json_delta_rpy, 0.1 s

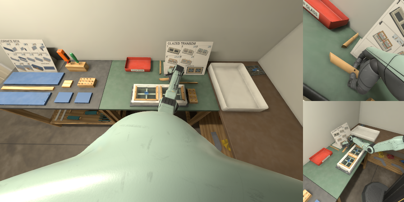R 778 -183 3, -5 -1 -100, 100 5 -5, 4, tips 22 38 129, 25 70 130, 8 53 80, -14 49 72. Base. Head 0 62. Camera 95 0 814, 47 0 -88, 0 -100 0

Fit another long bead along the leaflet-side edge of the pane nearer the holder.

{"arm": {"position": {"x": -0.1, "y": 0.0, "z": 7.0}, "grip": 0.00}}
